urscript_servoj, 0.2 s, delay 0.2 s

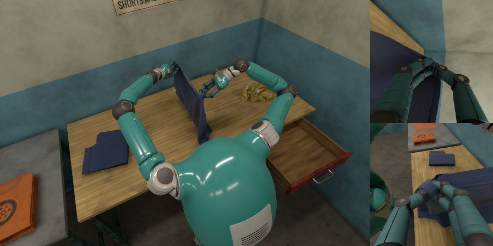R joints 66 80 -8 123 125 -68 75, 388 -122 1174, 14 82 -56, 98 -17 0, 0, tips 0 -2 143, 12 8 148, -12 -1 145. L joints 129 40 -107 66 8 13 -73, 703 -114 1175, 51 -81 -28, 8 -28 96, 0, tips 0 8 146, 12 -4 148, -12 -4 147. Torso joints 440. Base. Camera -338 269 1871, 63 -24 -73, -43 -90 -8
servoj([1.1539, 1.3910, -0.1341, 2.1492, 2.1767, -1.1863, 1.3037]) # right
rq_move(255) # right
set_thumb([0.000, -0.002, 0.143]) # right
set_index([0.012, 0.008, 0.148]) # right
set_middle([-0.012, -0.001, 0.145]) # right
servoj([2.2593, 0.6934, -1.8643, 1.1594, 0.1433, 0.2330, -1.2717]) # left
rq_move(255) # left
set_thumb([0.000, 0.008, 0.146]) # left
set_index([0.012, -0.004, 0.148]) # left
set_middle([-0.012, -0.004, 0.147]) # left
set_torso([0.440])
set_base([0.000, 0.000, 0.0000])

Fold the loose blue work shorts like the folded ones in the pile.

servoj([1.2744, 1.2762, -0.3593, 2.2369, 1.9742, -1.1164, 1.4325]) # right
set_thumb([0.000, 0.016, 0.132]) # right
set_index([0.012, -0.013, 0.137]) # right
set_middle([-0.012, -0.016, 0.137]) # right
servoj([2.1852, 0.7997, -1.8639, 1.2336, 0.0863, 0.2822, -1.3293]) # left
set_thumb([0.000, -0.018, 0.131]) # left
set_index([0.012, 0.018, 0.136]) # left
set_middle([-0.012, 0.015, 0.137]) # left
set_base([0.000, 0.000, 0.0001])
